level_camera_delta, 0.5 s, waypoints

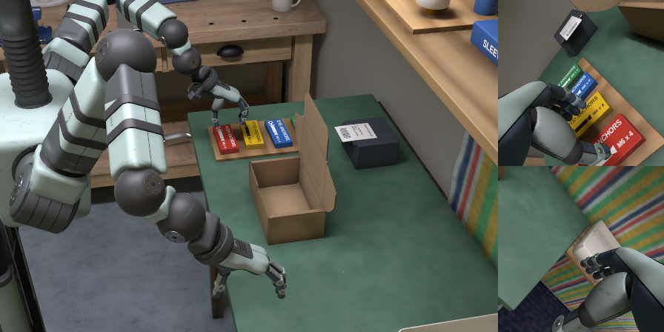R -3 776 729, 0 100 0, 98 0 19, 81, tips 13 -10 103, 18 89 104, 3 90 105, -11 90 102. L -51 893 1414, 1 100 -1, -98 1 -21, 54, tips 13 -6 105, 18 -73 106, 4 -73 105, -10 -73 102. Base. Camera 1835, 0 59 81, 100 0 0

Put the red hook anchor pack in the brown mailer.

R500500500500500500500 L492513531500499500501t500501500i500500500m500501500r500500500 B500500500
